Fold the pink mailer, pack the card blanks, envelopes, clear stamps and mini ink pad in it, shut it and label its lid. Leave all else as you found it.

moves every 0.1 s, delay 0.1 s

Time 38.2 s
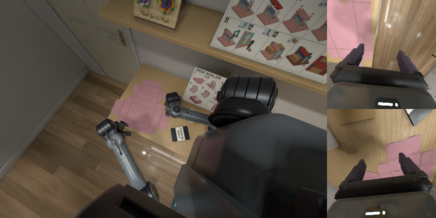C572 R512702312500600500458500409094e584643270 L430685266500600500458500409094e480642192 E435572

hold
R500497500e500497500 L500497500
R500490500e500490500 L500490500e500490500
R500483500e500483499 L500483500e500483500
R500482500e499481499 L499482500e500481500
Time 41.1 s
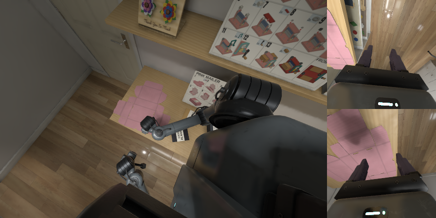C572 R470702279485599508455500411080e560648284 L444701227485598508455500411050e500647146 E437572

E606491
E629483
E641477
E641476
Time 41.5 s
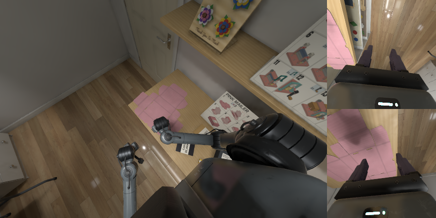C570 R493702286490599514420500441080e576649250 L447702252490598514420500440050e461648154 E464569

E629478
E606482
E573488
hold
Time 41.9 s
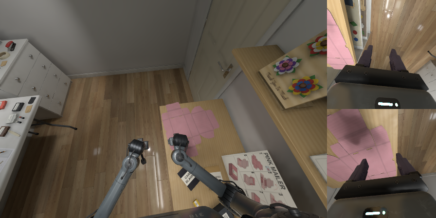C565 R522704279499599517400500491080e574651206 L465704274498598517400500491050e426649183 E495564

hold
hold
hold
hold
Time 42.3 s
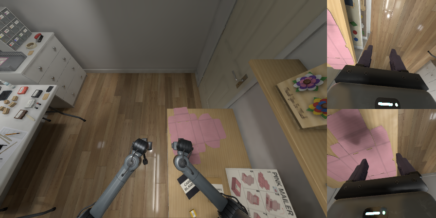C564 R526704277500599517400500500080e571651198 L469704276500598517400500500050e422650190 E500563

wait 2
B500501499
B502503494
L500500500 B504507487
L500500501 B507511479
B509514472
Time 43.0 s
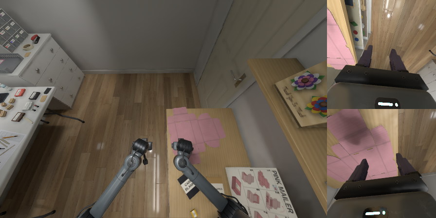C564 R526704277500599517400500500080e572651199 L469704276500598517400500500050e422650189 E500563

B511518465
B514521458
B516524452
B518527447
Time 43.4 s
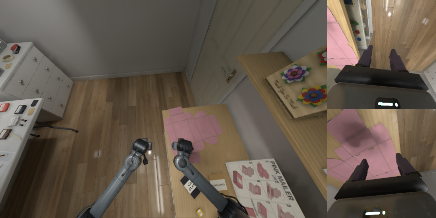C564 R526704276500599517400500500080e573651199 L469704276500598517400500500050e423650188 E500563

B520530441
R499500500 B521532436
B523534432
B525535428
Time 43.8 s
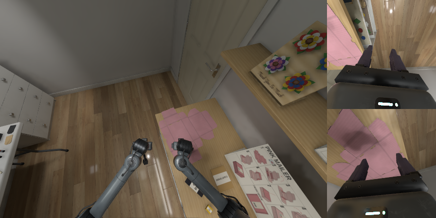C564 R526704277500599517400500500080e573651199 L469704276500598517400500500050e424650187 E500563

B526537425
B527539422
B528540420
B528540418
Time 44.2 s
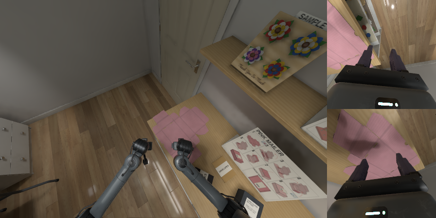C564 R526704276500599517400500500080e574651199 L469704276500598517400500500050e424650186 E500563

B528540418
B528540418
B528540419
B528540420
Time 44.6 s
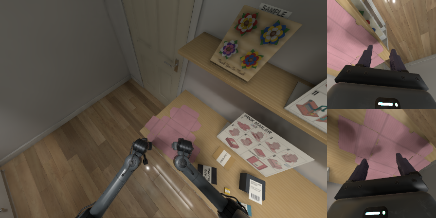C564 R526704276500599517400500500080e573651199 L469704276500598517400500500050e424650186 E500563

B527539421
B526537424
B525536428
B523534432
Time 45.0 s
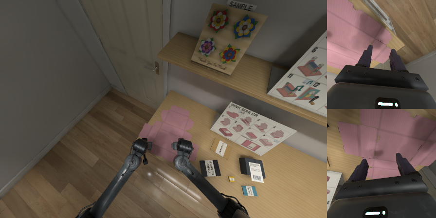C564 R526704276500599517400500500080e573651199 L469704276500598517400500500050e424650187 E500563

B521532436
B520529441
B518527446
B516524452
